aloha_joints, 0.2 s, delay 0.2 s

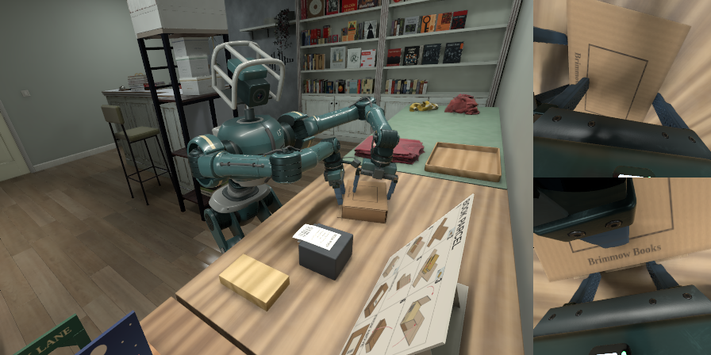R joints 95 -18 -95 90 -99 82 -100, 313 196 26, 22 11 -97, 49 -87 2, 80. L joints 115 55 -116 109 -70 82 -12, 410 243 58, -13 -8 -99, 86 49 -15, 110. Torso joints 262. Base. Camera 841 -585 546, -71 56 -42, 65 76 -8
[2.003, 0.955, -2.030, 1.895, -1.217, 1.430, -0.206, 1.00, 1.659, -0.308, -1.659, 1.579, -1.734, 1.425, -1.743, 0.73, 0.262, 0.000, 0.000, 0.000]

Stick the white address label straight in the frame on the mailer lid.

[2.004, 0.951, -2.024, 1.874, -1.204, 1.442, -0.222, 1.00, 1.664, -0.303, -1.657, 1.596, -1.739, 1.424, -1.735, 0.73, 0.262, 0.000, 0.000, 0.000]
